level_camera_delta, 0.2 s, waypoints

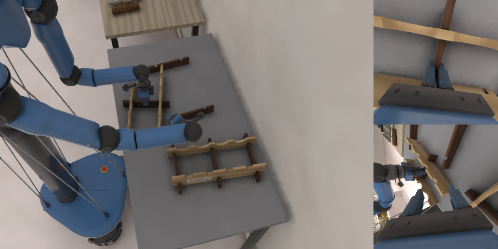R -36 1201 788, -35 68 64, 62 68 -38, 62. L -183 1341 1002, 0 100 0, 0 0 100, 11. Base. Camera 1383, 2 84 54, 100 -2 0

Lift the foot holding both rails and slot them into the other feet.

R500500500500500500500 L500493500500500500489
